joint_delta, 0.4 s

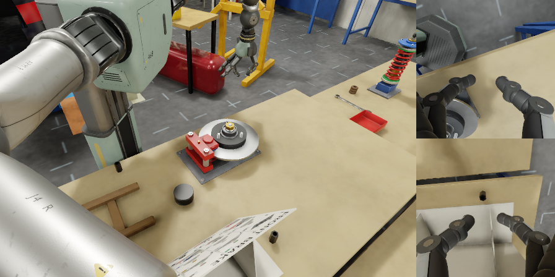R joints 129 78 -138 71 -84 10 -147, 420 -673 194, -1 0 -100, -68 -73 1, 31, tips 0 -25 144, 23 103 129, 0 24 146, -23 102 129. L joints 128 69 -131 133 -78 5 -6, 375 341 195, 0 2 -100, 92 40 1, 28, tips 0 24 145, 23 -103 129, 0 -22 146, -23 -99 132. Torso joints 797. Base. Camera 447 -678 707, -16 72 -67, 97 23 1

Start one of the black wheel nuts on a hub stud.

R488520503543515488500501t500500501m500500500r500501500 L500500500500500500500501t500500500i500500500m500500500r500496496 B500500500
